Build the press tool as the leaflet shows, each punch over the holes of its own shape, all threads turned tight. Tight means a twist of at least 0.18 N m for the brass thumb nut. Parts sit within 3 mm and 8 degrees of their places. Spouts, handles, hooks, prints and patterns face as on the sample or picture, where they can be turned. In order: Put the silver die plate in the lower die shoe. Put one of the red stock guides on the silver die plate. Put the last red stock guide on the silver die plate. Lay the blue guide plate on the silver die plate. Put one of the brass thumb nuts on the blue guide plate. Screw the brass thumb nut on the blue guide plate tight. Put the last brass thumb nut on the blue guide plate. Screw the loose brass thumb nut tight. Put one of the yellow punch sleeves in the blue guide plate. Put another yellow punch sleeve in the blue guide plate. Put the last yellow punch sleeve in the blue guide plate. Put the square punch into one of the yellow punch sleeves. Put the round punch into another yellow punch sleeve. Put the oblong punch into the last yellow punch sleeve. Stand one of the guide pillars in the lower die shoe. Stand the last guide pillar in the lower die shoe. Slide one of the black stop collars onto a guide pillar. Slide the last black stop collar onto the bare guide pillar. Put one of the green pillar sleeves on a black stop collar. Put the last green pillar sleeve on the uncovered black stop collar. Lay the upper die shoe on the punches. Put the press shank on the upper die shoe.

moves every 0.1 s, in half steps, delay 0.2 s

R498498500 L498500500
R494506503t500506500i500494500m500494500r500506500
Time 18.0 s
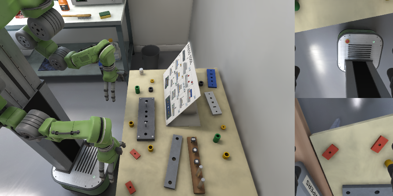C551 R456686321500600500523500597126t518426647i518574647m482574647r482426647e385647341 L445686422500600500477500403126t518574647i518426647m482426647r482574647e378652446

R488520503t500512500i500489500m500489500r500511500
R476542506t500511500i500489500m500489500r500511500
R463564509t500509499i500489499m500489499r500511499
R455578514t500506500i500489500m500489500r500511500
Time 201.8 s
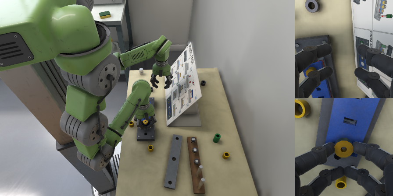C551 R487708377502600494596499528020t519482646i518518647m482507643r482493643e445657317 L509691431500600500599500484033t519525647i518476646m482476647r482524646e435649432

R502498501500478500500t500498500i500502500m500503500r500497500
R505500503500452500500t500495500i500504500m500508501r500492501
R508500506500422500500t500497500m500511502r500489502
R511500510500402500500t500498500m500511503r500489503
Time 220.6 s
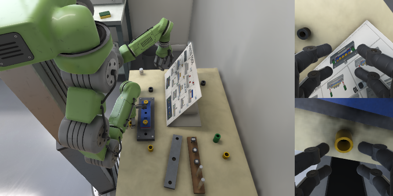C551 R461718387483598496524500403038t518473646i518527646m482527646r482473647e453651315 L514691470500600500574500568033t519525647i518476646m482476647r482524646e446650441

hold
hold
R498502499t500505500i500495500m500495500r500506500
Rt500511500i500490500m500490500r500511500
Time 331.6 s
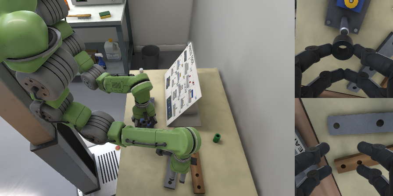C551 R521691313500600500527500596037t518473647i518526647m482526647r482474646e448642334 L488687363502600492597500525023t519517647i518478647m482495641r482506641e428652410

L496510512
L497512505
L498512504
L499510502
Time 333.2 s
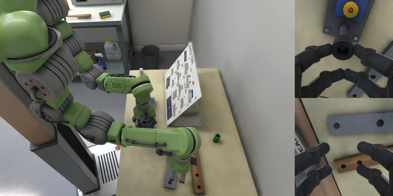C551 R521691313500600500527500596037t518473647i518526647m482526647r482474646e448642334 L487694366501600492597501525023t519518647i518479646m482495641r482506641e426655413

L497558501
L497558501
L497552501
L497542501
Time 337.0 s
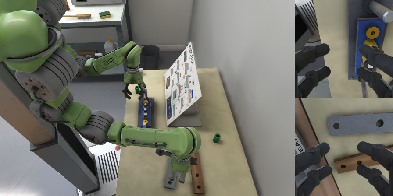C551 R521691313500600500527500596037t518473647i518526647m482526647r482474646e448642334 L471691416496598480600502492040t519528647i518473646m482473646r482528647e401656432

L501538600496518500500
L504550577498514499500
L503556549500510500500
L499548524
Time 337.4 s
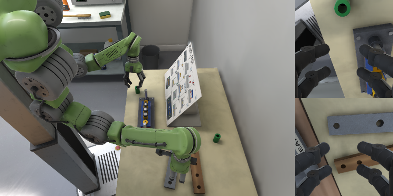C551 R521691313500600500527500596037t518473647i518526647m482526647r482474646e448642334 L470697439494597475597500477040t519528647i518473646m482473646r482528647e402653434

L498534508
L497518501501500498500
hold
hold
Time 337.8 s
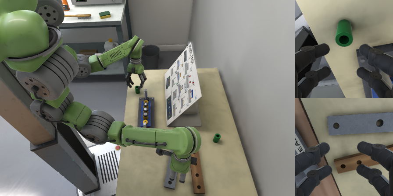C551 R521691313500600500527500596037t518473647i518526647m482526647r482474646e448642334 L471707446492596475596501473040t519528647i518473646m482473646r482528647e404656435

L500506500
L500514500
L497524501
L497530501
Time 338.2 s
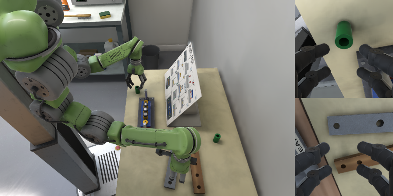C551 R521691313500600500527500596037t518473647i518526647m482526647r482474646e448642334 L471708446493596475596500473040t519528647i518473646m482473646r482528647e404657435

L496526498
L496516498
L497508501
hold
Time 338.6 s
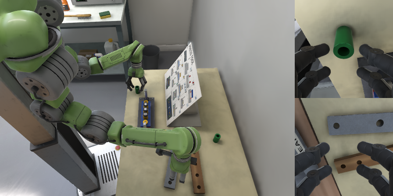C551 R521691313500600500527500596037t518473647i518526647m482526647r482474646e448642334 L471714446492596475596500473040t519528647i518473646m482473646r482528647e403658435

hold
hold
L498500499t500494500i500505500m500505500r500494500
Lt500488500i500511500m500510500r500489500
Lt500487500i500512500m500511500r500488500
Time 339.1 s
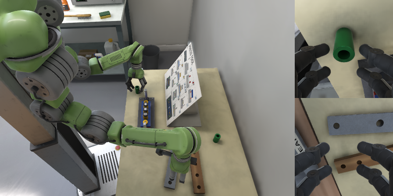C551 R521691313500600500527500596037t518473647i518526647m482526647r482474646e448642334 L471715446493596475596500473039t519528647i518473646m482473646r482527647e403659435

Lt500489500i500512500m500511500r500488500
Lt500496498i500506498m500503499r500496498
Lt500489494i500518492m500512494r500488493
L498494499t500481490i500528486m500520489r500480488
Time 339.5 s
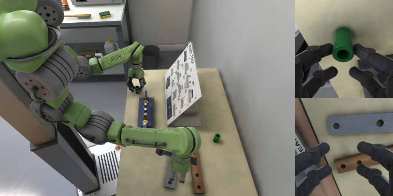C551 R521691313500600500527500596037t518473647i518526647m482526647r482474646e448642334 L471715446493597475596500473023t519518648i518479648m482485646r482515647e403659435

L500480500t500479490i500529486m500521489r500479489
L497460501t499477490i500530486m500515493
L497438501r500486494
L498416499
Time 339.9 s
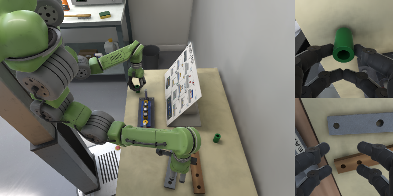C551 R521691313500600500527500596037t518473647i518526647m482526647r482474646e448642334 L471711446493597475596500473021t519518646i518481646m482494641r482505641e403658435

L498398499500498500500
L503386495500496500500
L507386488500492500500
L520404467502480501500
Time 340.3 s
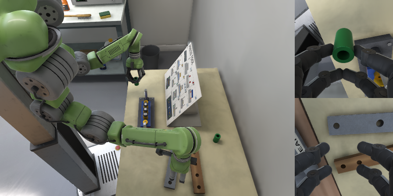C551 R521691313500600500527500596037t518473647i518526647m482526647r482474646e448642334 L471690445494597475597499474021t518518646i518481646m482494642r482504641e404648435

Re500502500 L534432448502466501500e513450498
L548464426500452500500e516484495
L558492413498442499500
Re500500500 L553512417498446499500e524544493
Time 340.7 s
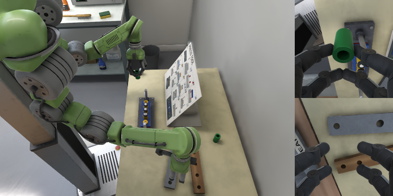C551 R521690313500600500527500596037t518473647i518526647m482526647r482474646e448642334 L478675435499597476600500498021t518518646i518481646m482494642r482504641e407636435

L544520435496456498500
L527522458496470498500
L511516479496484498500
L502508492
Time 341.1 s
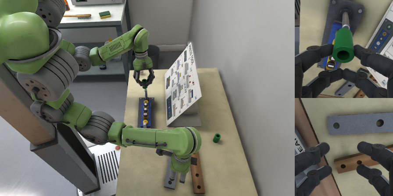C551 R521691313500600500527500596037t518473647i518526647m482526647r482474646e448642334 L488678421507597476596501529021t518518646i518481646m482494642r482504641e411643433

hold
Lt501478491i499530486
L499500502i499530486
L499500502i499530486
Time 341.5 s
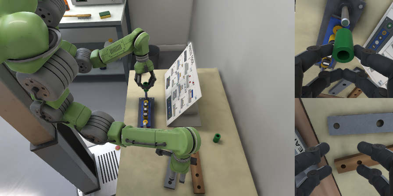C551 R521691313500600500527500596037t518473647i518526647m482526647r482474646e448642334 L489680419508596475594500533021t518518646i518481646m482494642r482504641e411646433

L496500507i498530485
L493502512502500501500t500478490i498530485
L493506517i498530485
L495508518502500501500i498530486
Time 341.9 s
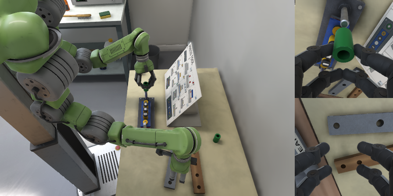C551 R521691313500600500527500596037t518473647i518526647m482526647r482474646e448642334 L489680420508597476594500533021t519518647i518481646m482494642r482504641e411646433

L495512513i498530485
L496514507i498530485
L496514503i498530485
L497512501i498530485
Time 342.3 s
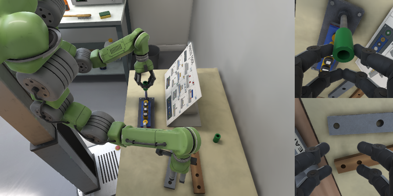C551 R521691313500600500527500596037t518473647i518526647m482526647r482474646e448642334 L488683423508597476594501533021t519518647i518481646m482494642r482504641e410647433

L498508499i498530485
L498504499i498530485
Li498530485
Li498530485
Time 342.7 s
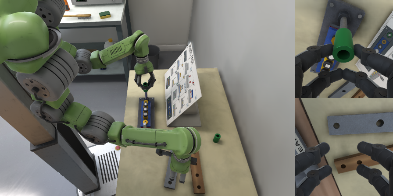C551 R521691313500600500527500596037t518473647i518526647m482526647r482474646e448642334 L488685423507597476594501533021t519518647i518481646m482494642r482504641e410647433

Li498530485
Li498530485
L497500501i498530485
L497508501i498530485
L497516501i498530485
L497532501i498530486
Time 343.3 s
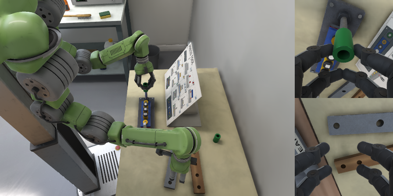C551 R521691313500600500527500596037t518473647i518526647m482526647r482474646e448642334 L488686423508597476594501533021t519518647i518481646m482494642r482504641e410648433

L497548501i498530486
L497556501i498530485
L497554501i498530485
L497544501i498530485
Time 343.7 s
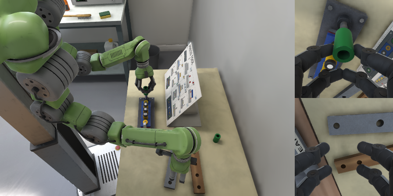C551 R521691313500600500527500596037t518473647i518526647m482526647r482474646e448642334 L488694423507597476594501533021t519518647i518481646m482494642r482504641e409650433

L497532501i498530486
L497518501i498530486
L497508501i498530485
L497502501i498530485
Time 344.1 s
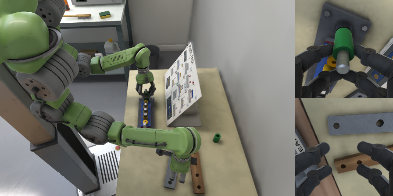C551 R521691313500600500527500596037t518473647i518526647m482526647r482474646e448642334 L488703423507597476594501533021t519518647i518481646m482494642r482504641e407653433

Li498530485
Li498530486
Li498530486
R499498502t500499500i500501500m500501500r500499500 Lt500483493i499523490m500511494r500489494
R507502508 Lt500494498i500508497m500504498r500496498
R519506519499500497500 L497498501t500501500i500499500m500499500r500501500
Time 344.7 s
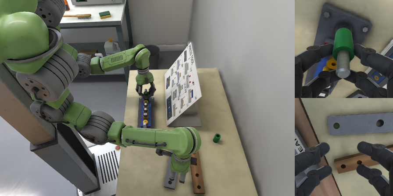C551 R521691313500600500527500596037t518473647i518526647m482526647r482474646e448642334 L488704423508597476594501533021t519518647i518481646m482494642r482504641e407654433

R539510534498500495500 Lm500499500
R558514549498500492500 Lt500502500i500499500m500499500r500502500
R574520562497500489500 Lt500502500i500499500m500498500r500502500
R584524572498500487500 Lt500505500i500495500m500492501r500508501
